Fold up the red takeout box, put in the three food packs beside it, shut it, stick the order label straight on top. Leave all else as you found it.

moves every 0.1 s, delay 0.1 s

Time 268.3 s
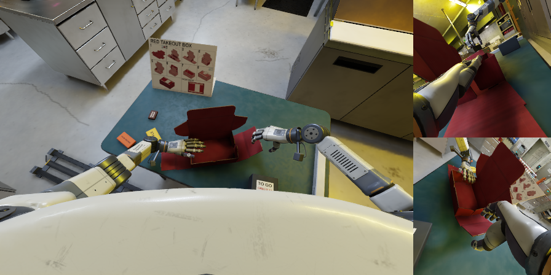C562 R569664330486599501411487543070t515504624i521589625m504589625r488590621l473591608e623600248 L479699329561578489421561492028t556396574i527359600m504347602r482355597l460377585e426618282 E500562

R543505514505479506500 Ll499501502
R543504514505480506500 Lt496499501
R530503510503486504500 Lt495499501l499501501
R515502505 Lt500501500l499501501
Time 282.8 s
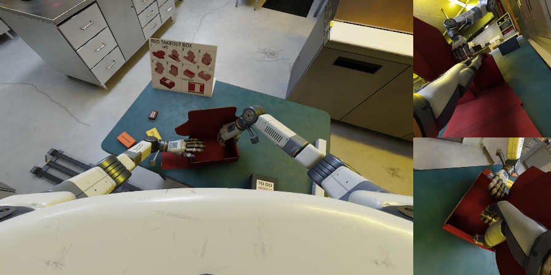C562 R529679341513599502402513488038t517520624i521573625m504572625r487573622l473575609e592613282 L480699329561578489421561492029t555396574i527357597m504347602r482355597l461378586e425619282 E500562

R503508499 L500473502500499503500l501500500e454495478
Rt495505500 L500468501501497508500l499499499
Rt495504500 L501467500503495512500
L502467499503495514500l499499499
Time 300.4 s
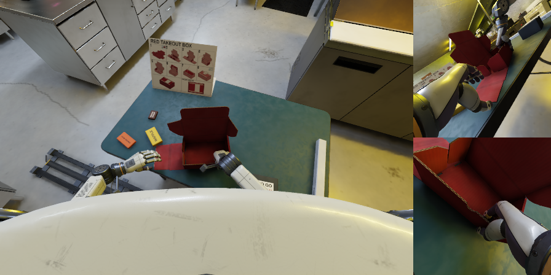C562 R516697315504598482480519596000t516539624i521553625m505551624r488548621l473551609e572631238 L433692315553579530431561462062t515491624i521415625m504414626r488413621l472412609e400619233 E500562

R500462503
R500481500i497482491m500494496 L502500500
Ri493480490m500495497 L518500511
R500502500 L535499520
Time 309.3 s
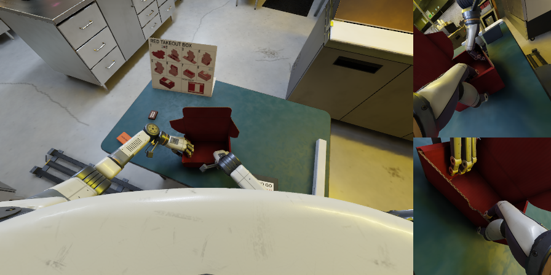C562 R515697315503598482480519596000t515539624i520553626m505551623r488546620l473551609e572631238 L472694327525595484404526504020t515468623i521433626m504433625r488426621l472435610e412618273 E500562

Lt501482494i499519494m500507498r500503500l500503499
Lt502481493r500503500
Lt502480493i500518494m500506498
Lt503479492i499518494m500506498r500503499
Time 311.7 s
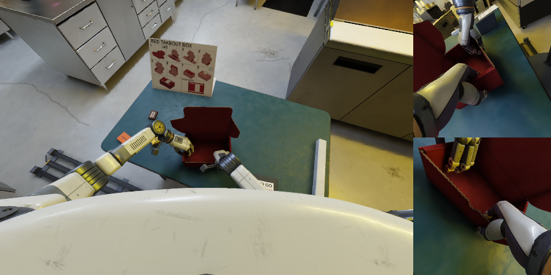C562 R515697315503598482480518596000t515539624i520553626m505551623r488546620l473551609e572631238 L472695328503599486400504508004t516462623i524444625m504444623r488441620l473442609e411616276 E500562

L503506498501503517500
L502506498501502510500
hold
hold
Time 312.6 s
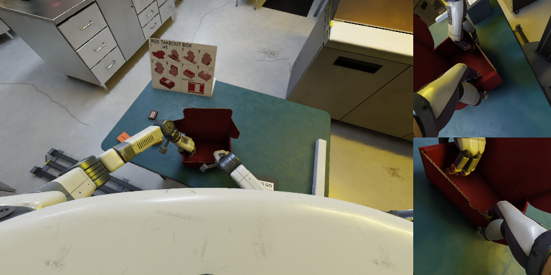C562 R515697315503598482480518596000t515540624i520553626m505551623r488546620l473551609e572631238 L472695328485598487401487510006t516466624i523444625m505444623r488443620l473443609e412615280 E500562

Lt500511500i501487500m500487501r500487501l498486500
L499502499t499515500i500482500m500486501r500488502l500487500
Lt498511501i498486501m500489502l500489500
Li497494501r499496501
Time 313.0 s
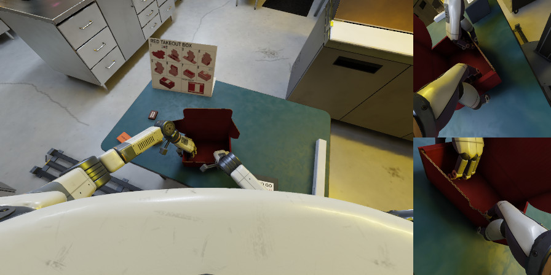C562 R515697315503598482480519596000t515539624i520553626m505550623r489546620l473551609e572631238 L472696328485598487402486510032t516477624i524429625m504431624r488430621l472429609e412615279 E500562

Li498500501l500497500
Lt500499500i499502500m500499500
Lr500499500
hold
L500494500500498497500
L499484500501496491500
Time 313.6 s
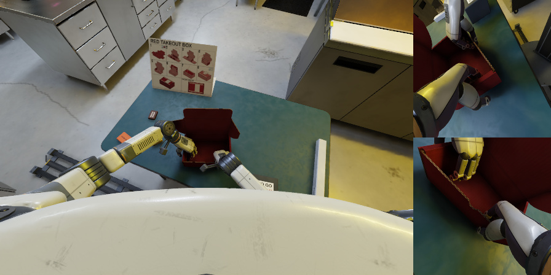C562 R515697315503598482480519596000t515539624i520553626m505550623r489546620l473551609e572631238 L472696328485598487402486510036t515479624i521427625m504428625r487427622l473425609e412615279 E500562

L500469501503494491500
L502455503506495496500
L514454509508496502500
L527466515509497504500
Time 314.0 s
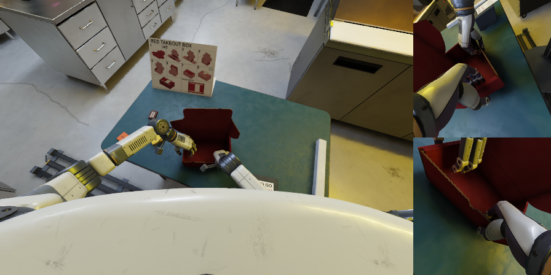C562 R515697315503598482480519596000t515539624i520553626m505550623r489546620l473551609e572631238 L472686328494599491400494504036t515479624i521428625m504428625r487427622l473425609e405613275 E500562

L529482516507497504500
L518493510
hold
hold
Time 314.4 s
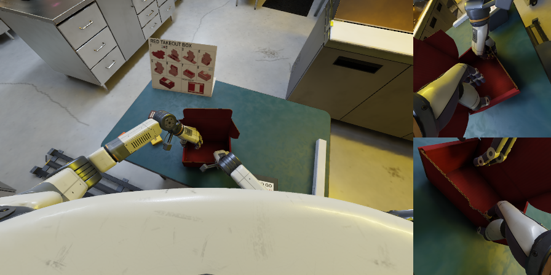C562 R515697315503598482480519596000t516539624i521553626m505550623r489546620l473551609e572631238 L480676333489599499401489500036t515479624i521428625m504428625r487427622l473425609e406612278 E500562

Rt500525488m500498499r500495496
hold
L500502501
Rr500496497 L498507502500501500500
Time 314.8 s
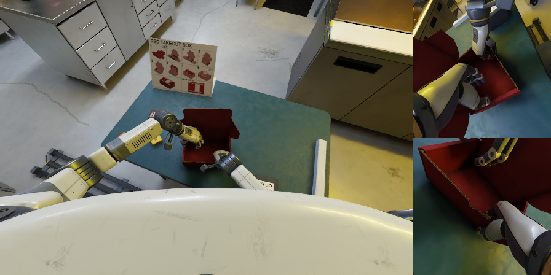C562 R515697315503598482480519596000t516539624i520553626m505551623r488546619l473551609e572631238 L481677333489599499401489500036t515479624i521428625m504428625r487427622l473425609e407612279 E500562

L497512502
L498516502
Rr501497499 L499515501
L499514500
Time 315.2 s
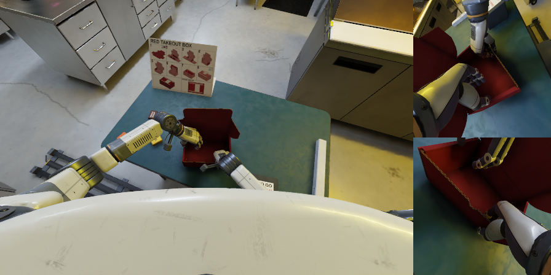C562 R515697315503598482480518596000t516540624i520553626m505551623r487546619l473551609e572631238 L480679334489599500401489500036t516478624i521428625m504428625r487427622l473425609e408613279 E500562

L498514499
Lt499505501
hold
Lt499507502
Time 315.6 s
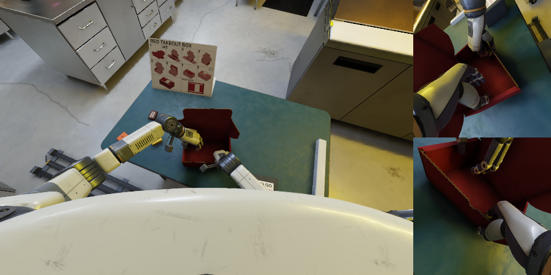C562 R515697315503598482480518596000t516539624i520553626m505551623r488546619l473551609e572631238 L480683334489599500401489501032t516474623i521428625m504428625r487427622l473425609e409614278 E500562

Lt499508502
Lt499509502
L499497501t499510501
L501489501t499510501
L498484502t499510500
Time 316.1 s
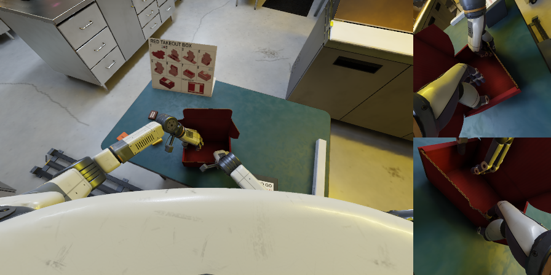C562 R515697315503598482480518596000t516539624i520553626m505551623r488546619l473551609e572631238 L480683334489599500401489501033t515476625i521428625m504428625r487427622l473425609e409614278 E500562

L492486502t500509500
L489492501
Lt501498500
Lt501494500
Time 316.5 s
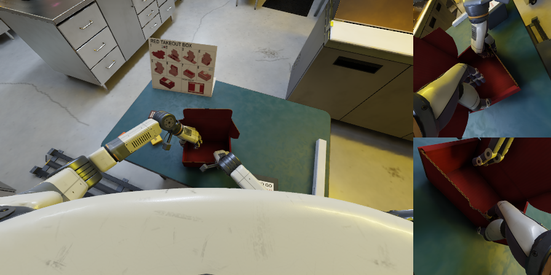C562 R515697315503598482480519596000t516539624i520553626m505551623r488546619l473551609e572631238 L479678334489599500401489500043t514485625i521428625m504428625r487427622l473425609e406612278 E500562

hold
hold
L503505501
L505509501
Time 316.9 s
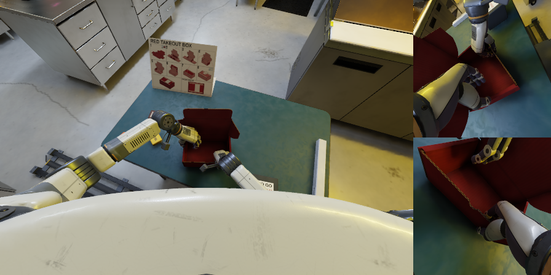C562 R515697315503598482480519596000t516539624i520553626m505551623r488546619l473551609e572631238 L478678334489599500401489500037t515480625i521428625m504428625r487427622l473425609e406612278 E500562

L505512500
L502511500
L499513499t499497499
L497515499t499495499
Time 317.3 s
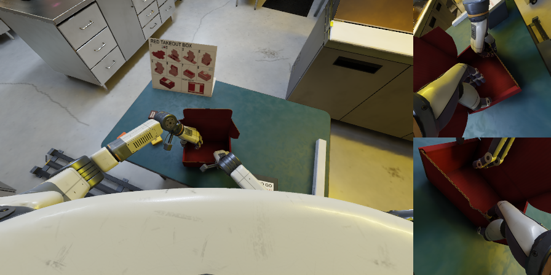C562 R515697315503598482480518596000t516540624i520553626m505551623r488546619l473551609e572631238 L480679335489599500401489500040t516483625i521428625m504428625r487427622l473425609e408613279 E500562

Lt499494499
Lt499492500
Lt498492500
Lt498491500
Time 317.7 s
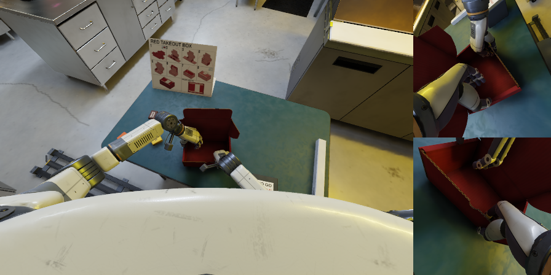C562 R515697316503598482480518596000t516540624i520554626m505551623r488546619l473551609e572631239 L480680335487599500401487500041t516483624i521428625m504428625r487427622l473425609e408613280 E500562

L497514499t498490500
Rt500524489i499485493r501496498 L497508499t498490500
L497497499t498489500
L490484500500499494500t498490499
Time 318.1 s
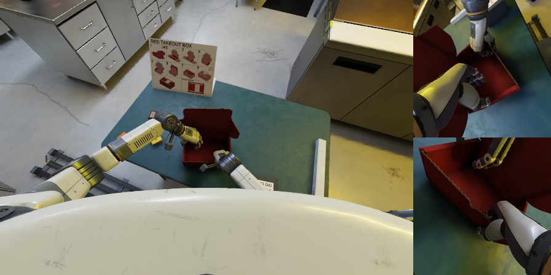C562 R515697315503598482480518596000t515540624i520553626m505551623r488546619l473551609e572631239 L479679335487599500401487500038t515481625i521428625m504428625r487427622l473425609e408613280 E500562

L478472501501496488500t499492499
L462471502502493484500t500502500
L450481502503492483500t501506500
L443490504503492483500
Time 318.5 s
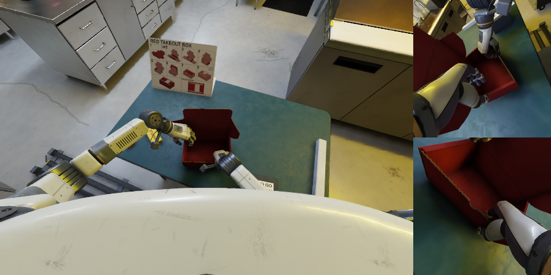C562 R515697315503598482480519596000t515539624i519553625m505551623r488546619l473551609e572631238 L471670334501600501400501494031t514473624i521428625m504428625r487427622l473425609e399610274 E500562

L440495506503492484500t501504500
L445496511502491483500
L456497519502491483500
L469500530503491482500
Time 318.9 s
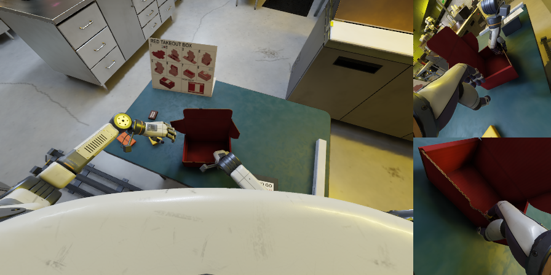C562 R515697315503598482480519596000t515539624i519553625m505551623r488546619l473551609e572631238 L448668338525597507405526483036t515478624i521428625m504428625r487427622l473425609e387606260 E500562

L483502540503492483500e520512516
L494504547503491483500e529514527
L497504550503491483500e534511536
L510503539502492486500e531511527
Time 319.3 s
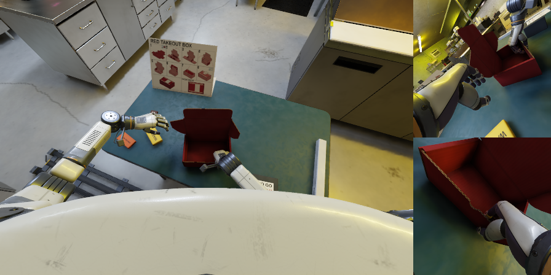C562 R515697315503598482480519596000t515539624i519553625m505551623r488546619l473551609e572631238 L444668352543589514415545475036t515478624i521428625m504428625r487427622l473425609e393610265 E500562

L531501519501493492500e521512507
L538500490500494498500e503512479
L524500463500494502500
L508498452499494504500
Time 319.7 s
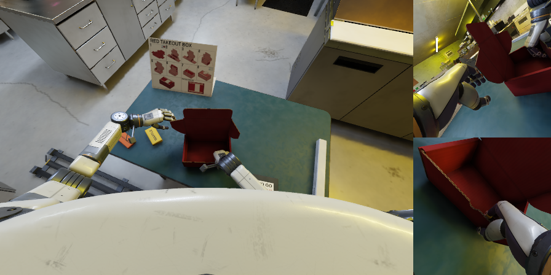C562 R515697314503598482480519596000t515539624i519553625m505551623r488546619l473551609e572631237 L454668357550584520422554468036t515478624i521428625m504428625r487427622l473425609e402614270 E500562

L505497456499495504500
L512497465500494505500i499500500
L519499469502492507500
L526501472502491508500
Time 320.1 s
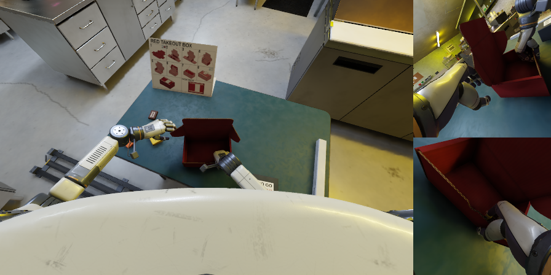C562 R515697315503598482480519596000t515539624i519553625m505550623r488545619l473551609e572631238 L458667340541588524422548461035t515479624i520430625m504428625r487427622l473425609e392613249 E500562

L531500476502490508500i501497500
L532500484502490507500
L532499491501492506500i501496500
L525499498500495504500i501496501e507506503
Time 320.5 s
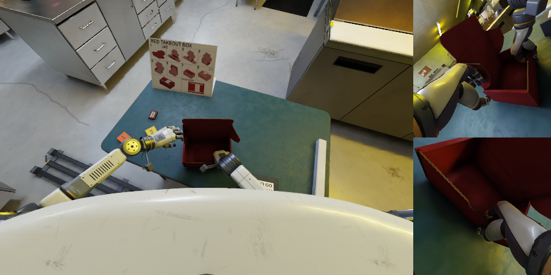C562 R516697315503598482480518596000t515539624i519553625m505550623r488545619l473551609e572631238 L467667334531590530423542452035t515479624i521429625m504428625r487427622l473425609e389611245 E500562

L516499501i501499500e507505503
Li500501500e503502502
L501501500500500501500m500498501
hold
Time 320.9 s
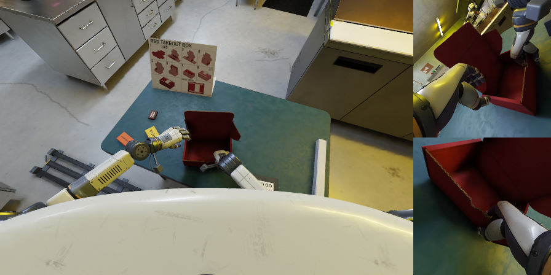C562 R516697315503598482480519596000t515539624i519553625m505550623r488545619l473551609e572631238 L472667334528591531423540450036t515479624i521427625m504428625r487427622l473425609e391613246 E500562

hold
L500500501
L498499501500501500500t500507500i500494500m500493499r500494500l500494500
L486496503500504499500t500513500i500487500m500485499r500487500l500487500
L472493505499507498500m500483499e480481507
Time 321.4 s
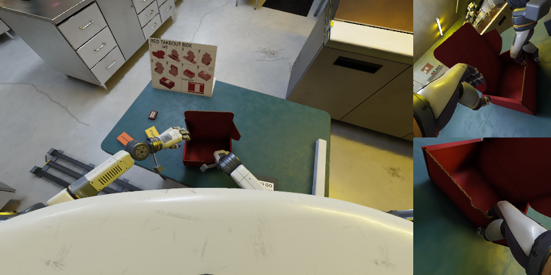C562 R515697315503598482480519596000t515539624i519553625m505550623r488545619l473551609e572631238 L471667334527591531423540450038t515480624i521426625m504426626r487426622l473424609e391612246 E500562

L465485510499509496500t500508500i500493500m500485499e483483505
L475473517499510495500m500493500e492491508
L486461525500511494500i500498500m500502500e496492520
L496456531500511495500m500506501
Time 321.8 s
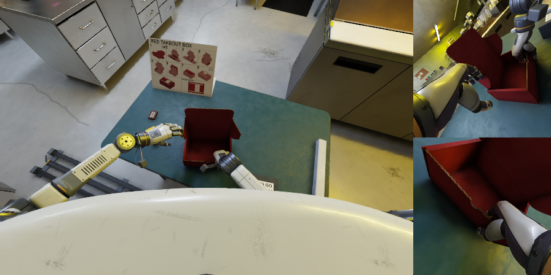C562 R516697315503598482480519596000t515539624i519553625m505550623r488545619l473551609e572631238 L461659338535590527420544459065t515492624i521415625m504408625r487414622l473412609e384606251 E500562

L501455532499511495500
L504454531499511496500
L506455531499511495500i500501500
L513456530499511495500i500501500
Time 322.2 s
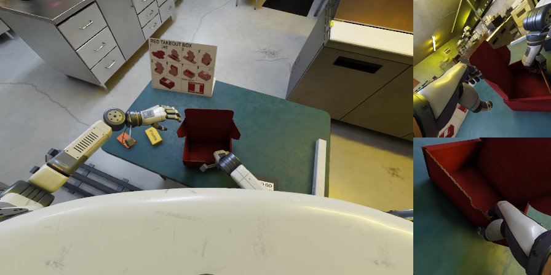C562 R515697315503598482480519596000t515539624i519553625m505550623r488545619l473551609e572631238 L461644348544588521418548469063t515492624i521414625m504414625r487414622l473412609e385604260 E500562

L521460529499511495500
L530464527499512495500
L539472521499510495500
L550485510499506497500e526502530
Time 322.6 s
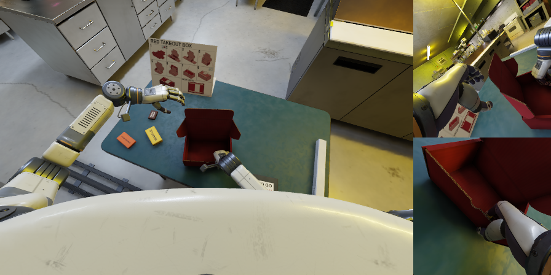C562 R515697315503598482480519596000t515539624i519553625m505550623r488545619l473551609e572631238 L468629358552585513418553481063t515492624i521415625m504414625r487414622l473412609e392603276 E500562

L558496500e523505519
L562501494
L555502488
L536503475
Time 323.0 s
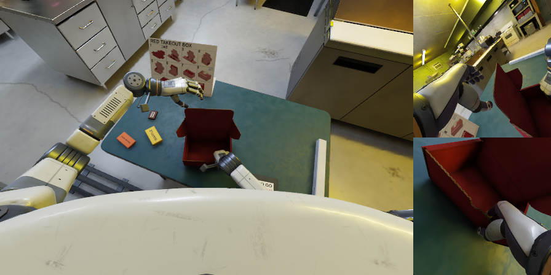C562 R515697315503598482480519596000t515539624i519553625m505550623r488545619l473551609e572631238 L492625360555583509418555485063t515492624i521415625m504414625r487414622l473412609e404605286 E500562

L519505462
L507506455
L505509453500498500500
L502516455500493500500e478505465
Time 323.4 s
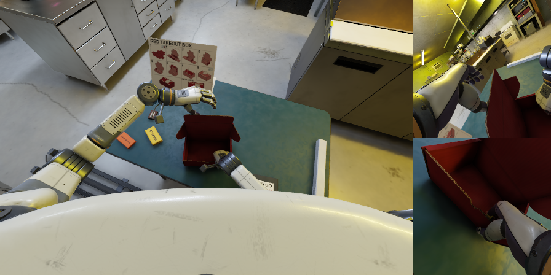C562 R515697315503598482480519596000t515539624i519553625m505550623r488545619l473551609e572631238 L499626348554583510418555485063t515492624i521415625m504414625r487414622l473412609e401608280 E500562

L500524459500487500500
L498529469500484499500
L498531481500482499500t502501501
L499535492499482500500t505504501
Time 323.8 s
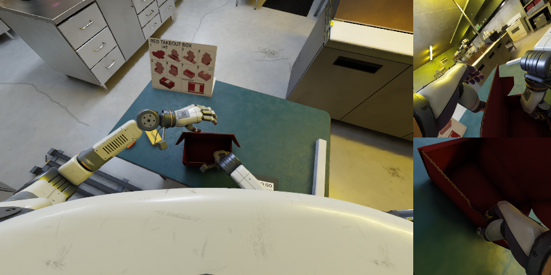C562 R515697315503598482480518596000t515539624i519553625m505550623r488545619l473551609e572631238 L499633333553583518421556475059t511489624i521415625m504414625r487414622l473412609e394610267 E500562

Rt500525490i501485494r501498499 L500539499499482500500t509509501
L500542506498483500500t513516501
L500541506497485500500t514523502
Rt500525489i499487494 L501536502t515530503
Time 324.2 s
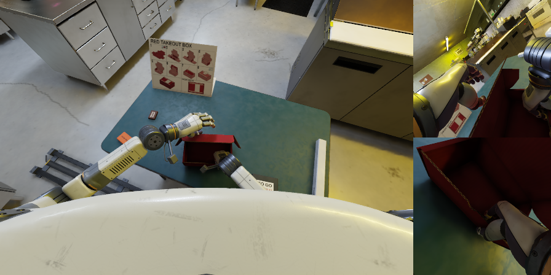C562 R516697315504599483480517596000t516539624i521553625m505550623r489545619l473551609e572631238 L498641336547582533430557457040t503469621i521415625m504414625r487414622l473412609e400618254 E500562

L503529496496496500500t518539503
L503525494t523546503
Lt527549501
Lt529552499
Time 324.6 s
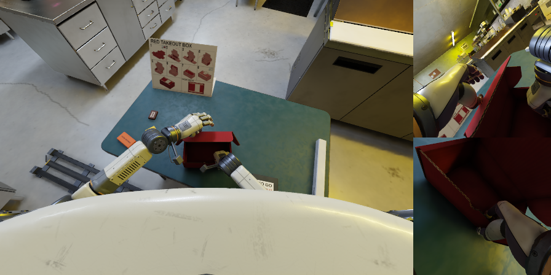C562 R516697315504598482480519596000t515539624i520552625m505550623r489546619l473551609e572631238 L498643337544582536432557454039t500468620i521415625m504414625r487414622l473412609e402620252 E500562

Lt529554496
Lt530553495
Lt531552495
Lt531549495
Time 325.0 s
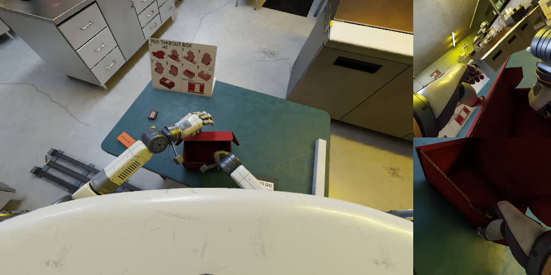C562 R515697315504598481480519596000t515539624i520552625m505550623r489545619l473551609e572631238 L498642338544582536432557454043t501472623i521415625m504414625r487414622l473412609e403620252 E500562

Lt531550494i500495500m500495500r500495500l500497500
L504517500492498502500t530553493i500492500m500492500r500492500l500495499
L507500513489495506500t530552494
L509489519486492510500t529550494l500496499
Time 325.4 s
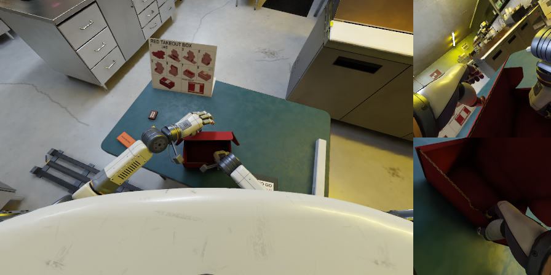C562 R516697315504598481480519596000t515539624i520552625m505550623r489545619l473551609e572631238 L498642338543583536431556453049t502474623i521410625m504410625r487410622l473409608e404621252 E500562

Rt503529487i500486494m500498499r499502501 L508484520485490512500t522534491
L505482512485490513500t519517493
L502485505486491513500t513508495
L501491499487491514500t506500499
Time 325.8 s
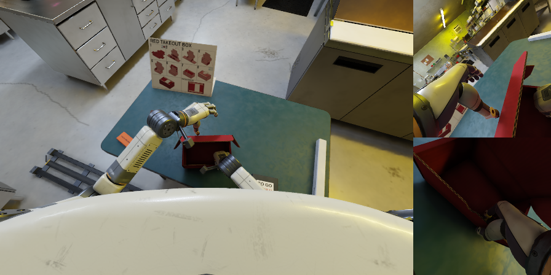C562 R515697314504599484480517597000t516539624i521552625m504551623r488547620l473551609e572630236 L500636343527593524430536439094t525516621i521407625m504407625r487406622l473407608e417625260 E500562

Rr501499500 L501495497487491515500t499494501
L501497496488491516500t495494501
L501500495488492516500t495496501e519494526
L500505492491493513500t495498500e508492522
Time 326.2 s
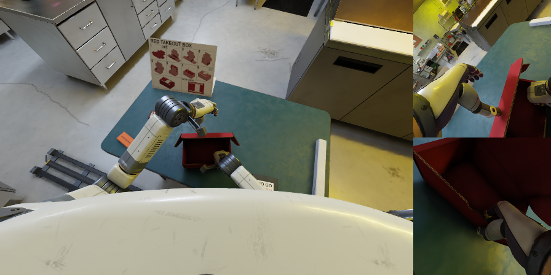C562 R516697314504598482480518596000t517539624i522552625m504550623r489547620l473551609e572631237 L500633341504600509433509426089t527510621i521407625m504407625r487406622l473407608e428624272 E500562

L499510489494494509500t495499500e500495511
L498514487496495505500t495499500
L498516487497497503500t494499500
L498517488498497500500t497500500
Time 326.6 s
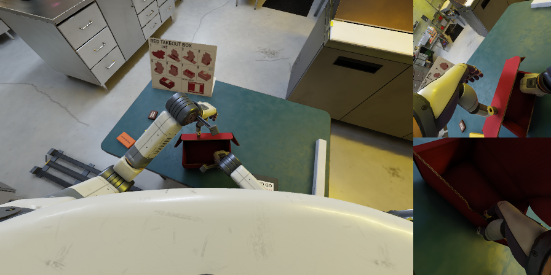C562 R516697314504598482480519596000t517539624i522552625m504550623r489547620l473551609e572631238 L499636337493600500439496421085t521507621i521407625m504407625r487406622l473407608e428623274 E500562

L498519489499497497500t493500500
L497520491501497494500t498500500
L496522493504497492500t497499500
Rt501528487m500498500r500498499 L497518496504498493500t503500500
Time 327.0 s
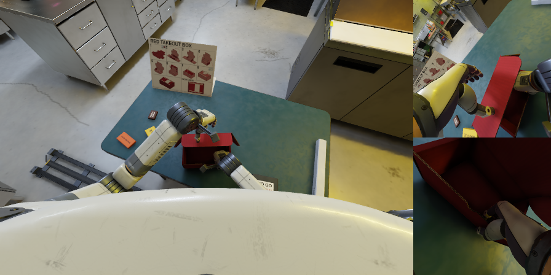C562 R515697315504598482480519596000t517539624i522552625m504550623r489547620l473551609e572631238 L499642333496600499442497419084t515505622i521407625m504407625r487406622l473406608e425626266 E500562

hold
Lt504500501
Lt502499501
Lt500498501
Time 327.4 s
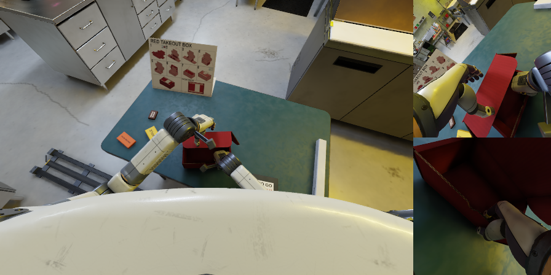C562 R516697315504598482480519596000t516539624i522552625m504550623r488547620l473551609e572631238 L499645332501600502443502418084t516506622i521407625m504407625r487406622l473406608e424626263 E500562

Lt501498500
L500505502501500498500t504498500
L499513507503498497500
L498519512505497495500t506498501
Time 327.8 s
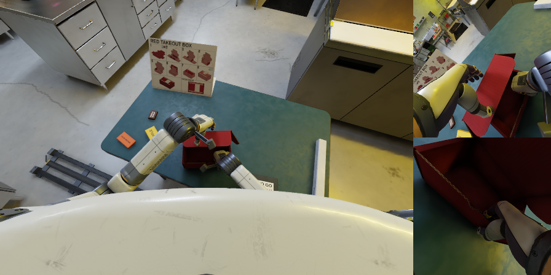C562 R516697315504598481480519596000t516539624i522552625m504550623r488547620l473551609e572631238 L498646332501600502443502418082t515504622i521407625m504407625r487406622l473406608e424626262 E500562

L498518519505497494500t502497501
L498512524505498494500t500496501
L498503528504499495500t498496500
L498497528t498496500
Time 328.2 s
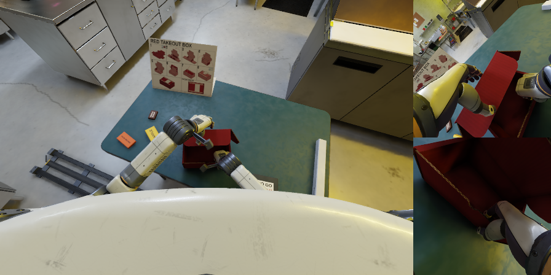C562 R516697315504598482480519596000t516539624i522552625m504550623r488547620l473551609e572631238 L498651338507600507446510416082t519503623i521407625m504407625r487406622l473406608e423627260 E500562

L499492529t499496500
L500491528t499496500
Rt500527487i498485493r500497498 L500491528t499496500
L500488523t499496500
